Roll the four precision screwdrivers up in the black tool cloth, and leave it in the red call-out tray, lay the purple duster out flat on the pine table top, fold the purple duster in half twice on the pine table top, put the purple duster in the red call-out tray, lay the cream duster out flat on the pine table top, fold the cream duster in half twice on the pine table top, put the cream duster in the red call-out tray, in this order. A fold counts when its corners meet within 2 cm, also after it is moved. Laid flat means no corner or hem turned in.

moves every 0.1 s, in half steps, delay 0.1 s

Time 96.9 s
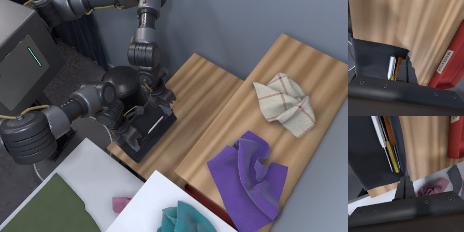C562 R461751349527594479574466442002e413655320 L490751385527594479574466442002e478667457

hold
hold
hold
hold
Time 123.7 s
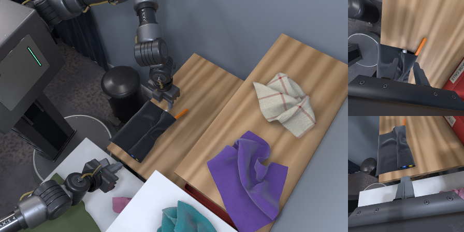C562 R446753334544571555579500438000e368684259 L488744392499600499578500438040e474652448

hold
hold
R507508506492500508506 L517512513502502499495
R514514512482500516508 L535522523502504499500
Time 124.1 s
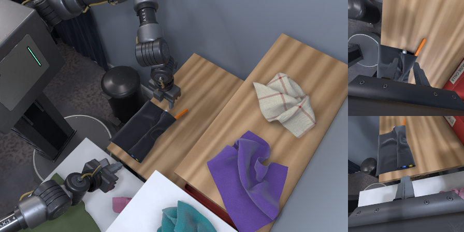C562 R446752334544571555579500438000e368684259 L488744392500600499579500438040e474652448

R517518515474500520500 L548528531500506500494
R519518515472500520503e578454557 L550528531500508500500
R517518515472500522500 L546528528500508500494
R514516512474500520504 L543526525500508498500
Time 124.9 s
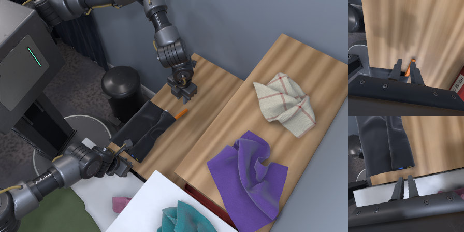C562 R452760339521594528579501438012e396671281 L505754402500600501573500431022e476660451

R505514505492500506500 L508532500500502500500
R503514505493500504500 L503530497500504498500
R505514505493500504500 L503532497
R504514507492500506500 L502530499500502500500
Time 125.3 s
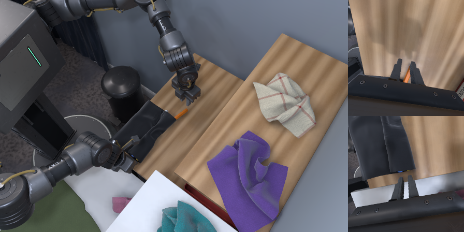C562 R453763341515597520579500438012e402670289 L507762403501600501570500429022e478667450

L502520500
R500504502498500501500
hold
hold
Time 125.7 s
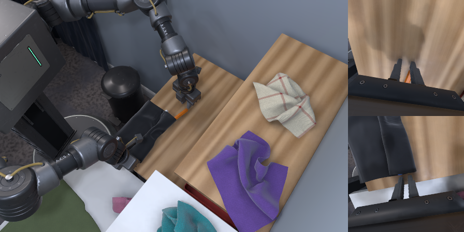C562 R454765341513598517579500438012e404671292 L508765403500600501570500429022e478669450

hold
L493500494
L486500488498498500500
L481498485
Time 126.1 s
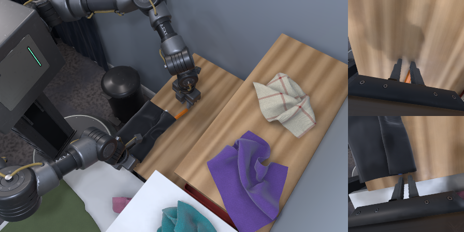C562 R454765342513598517579500438012e404671292 L507765402500600501570500429022e478669450

L483498487500496500500
L483500487500496500500
L483500485500496500500
L483500485
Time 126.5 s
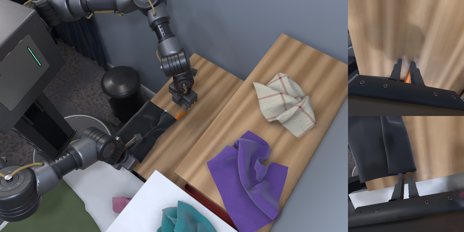C562 R454765341513598517579500438012e404671292 L504765400501600500572500430022e478669449

L483498485500496500500
L481500487
L483500487500496502500
L484500490500496502500
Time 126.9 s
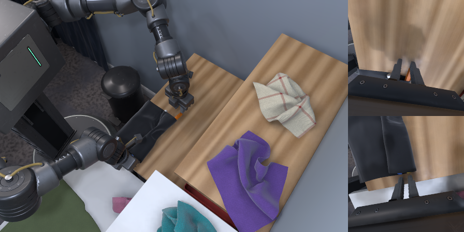C562 R454765341513598517579500438012e404671291 L500765397500600500573500432022e478669447

L484498492500496500500
L483498494500496500500
L484500496500494500500
R501498502 L485500494
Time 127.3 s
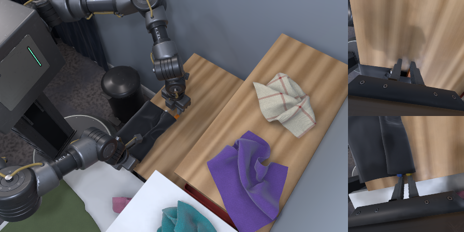C562 R454765341513598517579500438012e404671291 L497765395500600500576500435022e478669447

L484500496500496500500
hold
hold
hold
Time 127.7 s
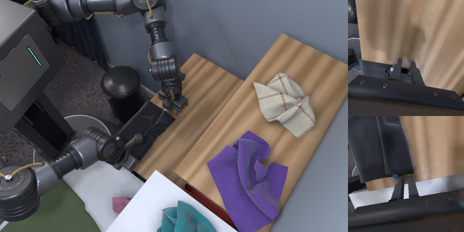C562 R454765341513598517579500438012e404670292 L494765394500600500577500437022e478669447

hold
hold
hold
hold
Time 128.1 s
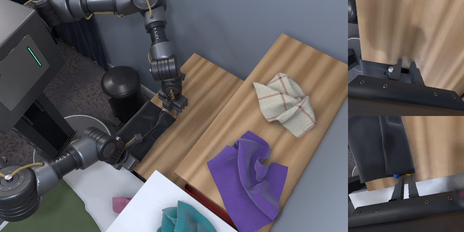C562 R454765341513598517579500438012e404670292 L494765394500600500577500436022e478669447

hold
hold
hold
hold
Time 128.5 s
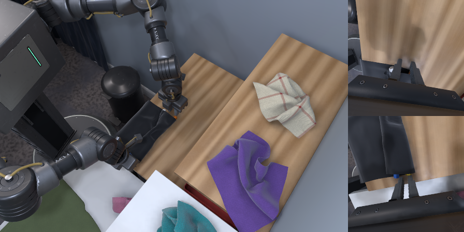C562 R454765341513598517579500438012e404670292 L495765394500600500577500436022e478669447

hold
R498500500508500494500 L498500501487498509503
R496498499516500487503 L498498501477498519507
R494498499520500485500 L499498506471498524500e507516570
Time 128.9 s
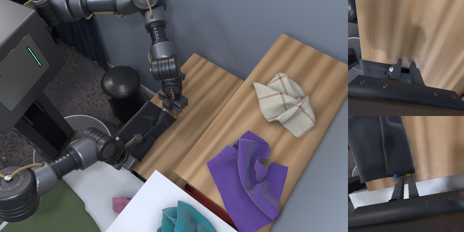C562 R454765341514597518579500438012e403671290 L494765394498600497577500437025e478670449

R496498499520498485505 L497498503469500523504
R497500497520500485500 L499498504469500523500
R496498499521500483500 L499498504469498523504
R494500499520500485500 L499498504471498524500
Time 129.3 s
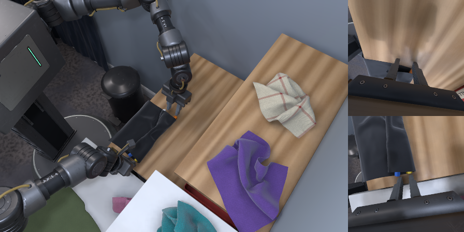C562 R453764341525592532579500439017e395676279 L494764395482596477578499437033e479674462

R494498499520500485503 L497498503471498524504
R496498499520500485500 L497498503471498524500
R496500501518500484500 L498498501472498522500
R500500502513500489500 L496498499480500515500
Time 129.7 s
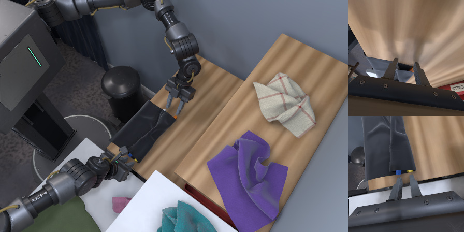C562 R452764341534583544579500439020e386683270 L494764396467585458579500438041e479681472

R503500505 L495498497
R506498508 L493500494
R504500507 L494500492
R503500505 L495500495
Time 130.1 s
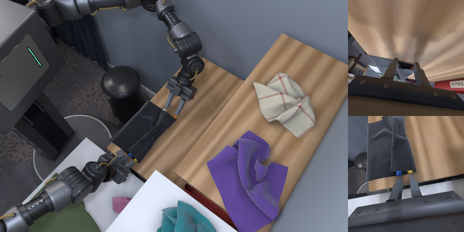C562 R453764342538579549579500439020e384687268 L492764395462578451579500438041e479685474

hold
hold
hold
R501500502 L497500497
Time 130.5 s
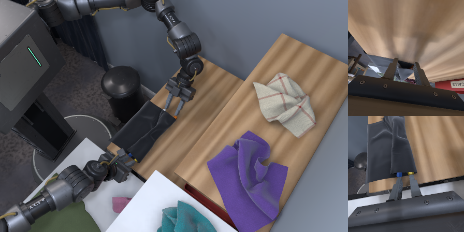C562 R453764342538579549579500439020e384687269 L492764395462578451579500438041e479685474

R503500505 L496500493500500500497
R504500507 L496500493
R504500507 L496500493
R504500507 L496500493502500499500
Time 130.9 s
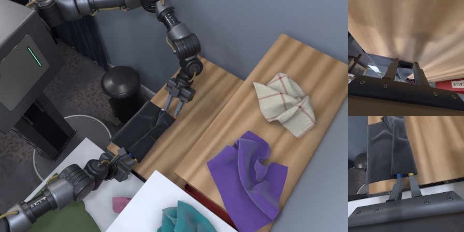C562 R454764343538579549579500438020e385687269 L491764393462578451579500439038e479685474

R504500507 L494500492
R504500507 L494500492
R504500507 L494500492
R504498507 L496500493
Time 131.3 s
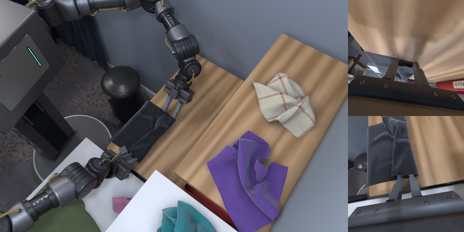C562 R454764345538579549579500438020e386687270 L490764392462579452579500438038e479685473

R505498505 L495500495
R503500503
L499498498500500500497
L500498500500500500508
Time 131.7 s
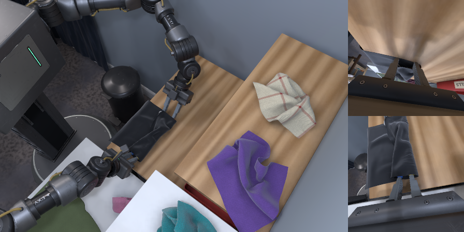C562 R455764346538579549579500438020e387687271 L490764391462579452579500438038e479685473

L500500500
R500500500
hold
hold
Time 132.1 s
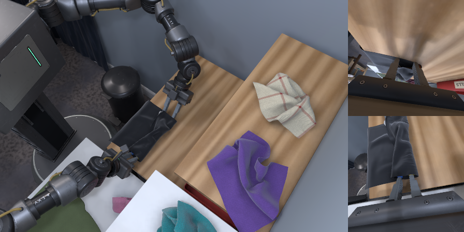C562 R455764346538579549579500439020e387687271 L490764391462579452579500438036e479685473

hold
R494498492500500502500 L504496507
R489496487 L511494513
R485492484e485486488 L515492516
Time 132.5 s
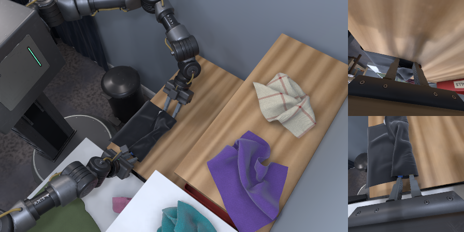C562 R454764344537579549579501438020e386686270 L491763392462579452579500438036e479684473

R487488484498500500503 L511488515
R490482489495500503500 L507482512508500494500
R491476494492500506504 L506476510518500486500
R493470496490500508500 L505470503523500481500e501446480
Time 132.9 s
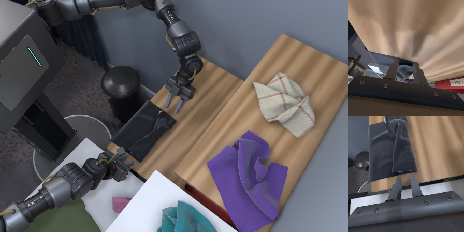C562 R452761342536580547579500438027e384683269 L492761395465582454579500439036e479682474

R495466497490500508503 L501466502523500481500e498442475
R496466499490500508500 L500468500523500483500
R496468501490500508500 L497470497523500483500
R498478500492500506500 L490476489525500482500
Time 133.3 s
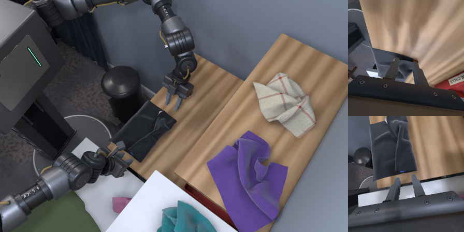C562 R451754342532586540579500438030e387673272 L493754395477593470579500439036e478670467

R498492500 L483480479526500480500
L476484471526502478500
L473486468526502480500
L470488470526500480500
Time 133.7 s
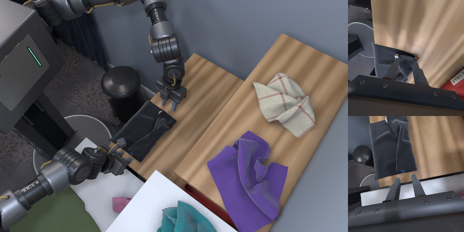C562 R451753341530587539579500438030e388672273 L489750390491599488579500438036e477662454

L474490473525498482500
L484492482516500487500
hold
hold
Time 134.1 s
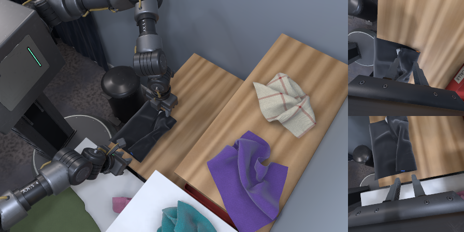C562 R451753341530587539579500438030e388672273 L485748386500600500579499438036e475658443

hold
hold
L485504480502500500503
L471510460502500500505
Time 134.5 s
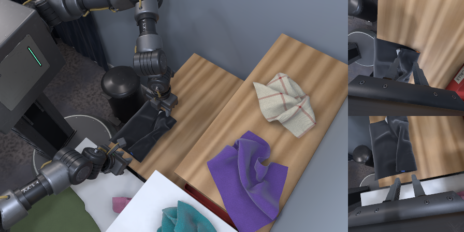C562 R451753342530587539579500438030e388672273 L484749385500600500579500438036e474659442

L463514449
L465514450
L466512454
L471514462e489506460
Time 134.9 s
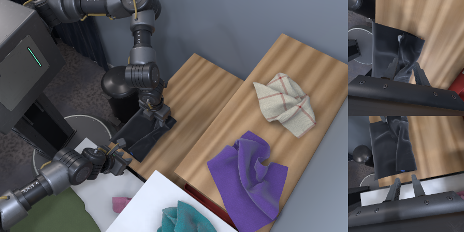C562 R451753341530587539579500438030e388672273 L478751376500600500579500438041e473660434

L478520472
L488524483500500500503
L494526490
L497526495
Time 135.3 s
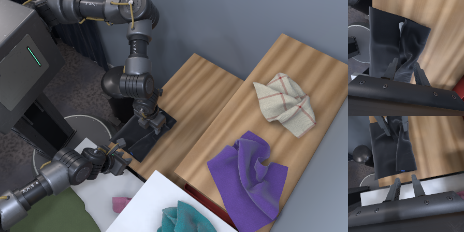C562 R451753341530587539579500438030e388672273 L474756371500600501579500438044e472664427

L498528500
L498526500
L498518500
hold
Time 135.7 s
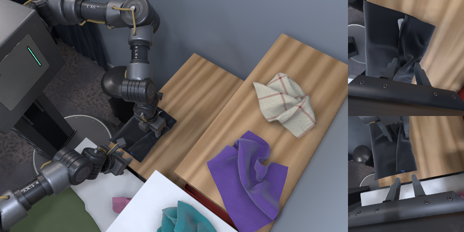C562 R451753341530587539579500438030e388672273 L474761370500600501579500438044e472667426

L500500500
hold
hold
hold
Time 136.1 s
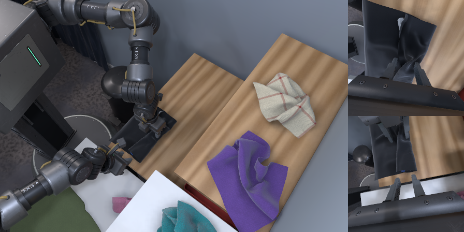C562 R451753341530587539579500438030e388672273 L474761370500600500579500438044e472667426

L500500500500500500496
hold
L500500500500500500496
L500500500500500500496
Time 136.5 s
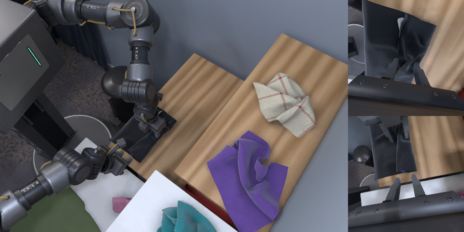C562 R451753341530587539579500438030e388672273 L474761370500600500579500438038e472667426

L500500500500500500497
hold
L500498500500500500496
hold
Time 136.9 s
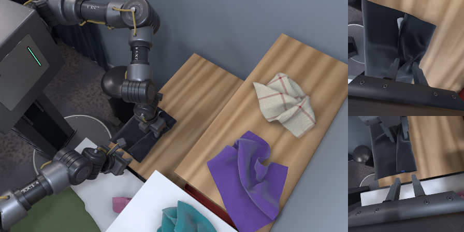C562 R451753341530587539579500438030e388672273 L474761370500600500579500438031e472667426

L500500500500500500495
hold
L500500502500500500496
hold
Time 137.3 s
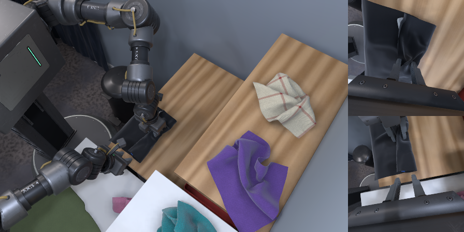C562 R451753341530587539579500438030e388672273 L474761370500600501579500438022e472667426

L500498500500500500496
hold
hold
hold
hold
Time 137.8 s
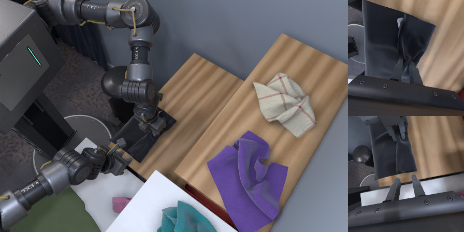C562 R451753341530587539579500438030e388672273 L474761370500600501579500438018e472667426

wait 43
L498500500500500500496
hold
L500500500500500500496
L500500500500500500496
hold
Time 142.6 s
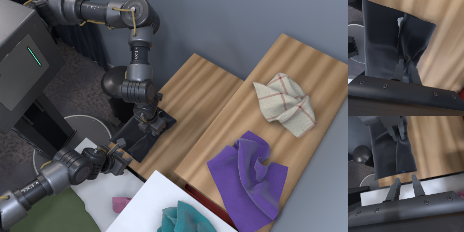C562 R451753341530587539579500438030e388672273 L474761370500600501579500438014e472667426

L500500502500500500497
hold
L500500500500500500503
L500500500500500500497
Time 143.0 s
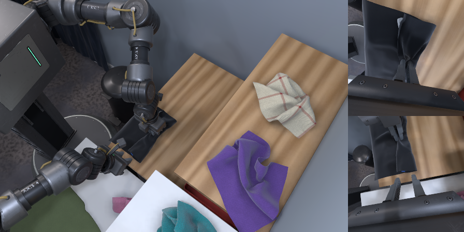C562 R451753341530587539579500438030e388672273 L474761370500600501579500438006e472667426

hold
L500500500500500500497
L500500500500500500497
hold
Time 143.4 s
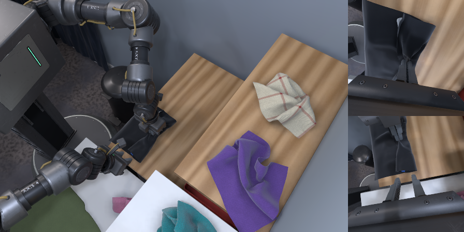C562 R451753341530587539579500438030e388672273 L474761370500600501579500438002e472667426

hold
L500498500500500500505
hold
hold
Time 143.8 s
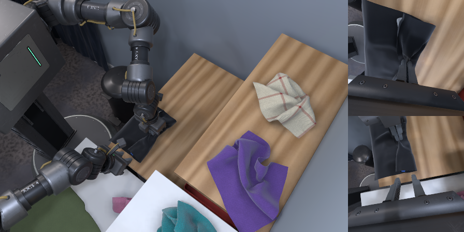C562 R451753341530587539579500438030e388672273 L474761370500600501579501438002e472667426

hold
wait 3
L502490499
L507480496
L510476492
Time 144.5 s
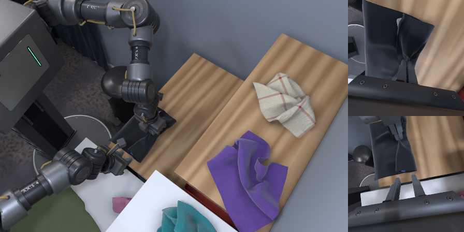C562 R451753341530587539579500438030e388672273 L474759370500600501579501438002e472666426

L510476492
L510476492498500500500
L511476490
L513480491
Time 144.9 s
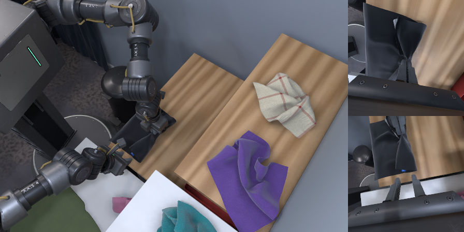C562 R451753341530587539579500438030e388672273 L477755368500600500579500438002e471663425

L513482489
L514484487
L514484485
L514486487
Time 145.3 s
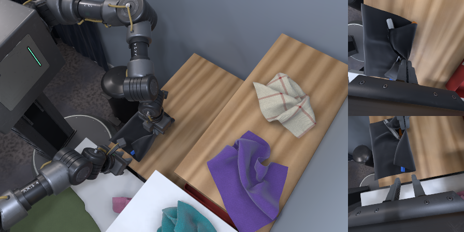C562 R451753341530587539579500438030e388672273 L479752366500600500579500438002e470662424

L514486487
L508490492
hold
hold
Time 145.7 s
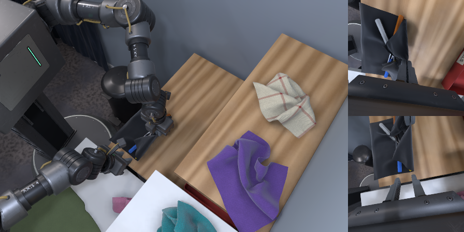C562 R451753341530587539579500438030e388672273 L481749364500600500579500438002e468661421

hold
hold
hold
L510504492
L523508483
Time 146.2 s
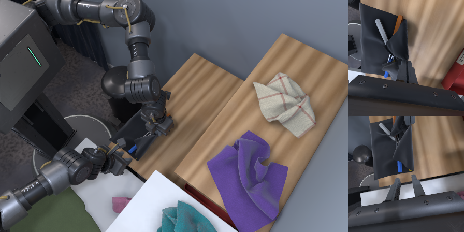C562 R451753341530587539579500438030e388672273 L482750363500600500579500438002e468661420

L528510478
L526510478
L524512479
L523514481
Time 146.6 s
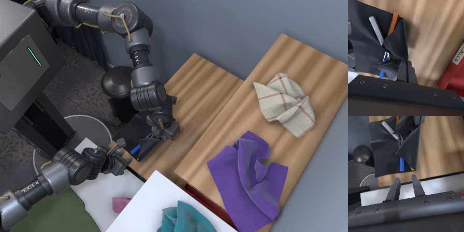C562 R451753341530587539579500438030e388672273 L487752359500600500579500438002e466664414

L521516483
L520520485
L518522484
L518524486
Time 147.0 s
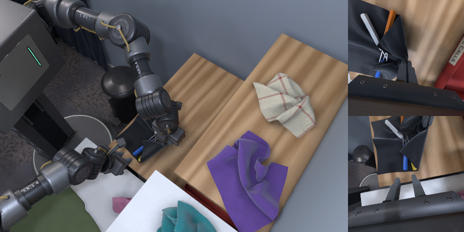C562 R451753341530587539579500438030e388672273 L492756356500600500579500438002e463669408

L516522485
L516522487
L515520489
L511520490
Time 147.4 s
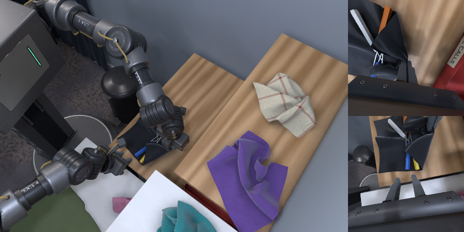C562 R451753341530587539579500438030e388672273 L495760353500600500579500438002e460674403

L510520492
L508516494
L505512497
hold
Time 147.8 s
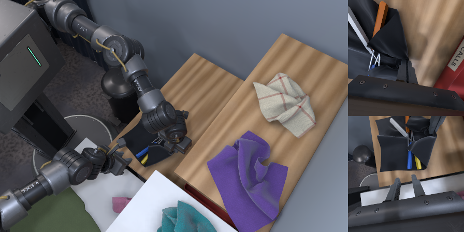C562 R451753341530587539579500438030e388672273 L497764352500600500579500438002e458678400

hold
hold
L500498500500500500524
hold
hold
